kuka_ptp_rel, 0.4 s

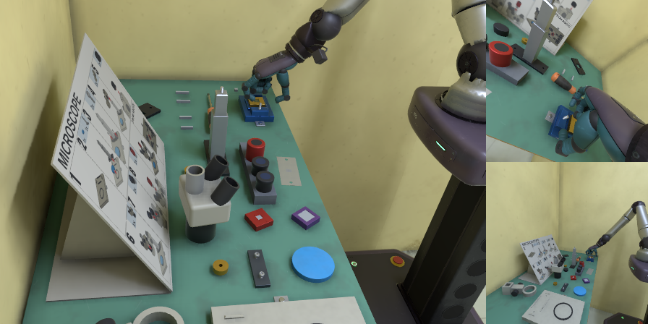R joints 77 43 43 119 23 -2 -70, 447 -227 56, 2 0 -100, 100 -5 2, 31, tips 15 15 108, 16 79 109, 7 43 74, -10 40 66, -22 39 60. Torso joints 647. Base. Camera 727 803 637, -19 -79 -59, -98 16 10

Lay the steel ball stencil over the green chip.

PTP_REL {A1 -6.05, A2 0.64, A3 5.16, A4 10.68, A5 5.02, A6 -14.54, A7 1.35}
GRIP(31.2)
SET_torso({t1 0.9})
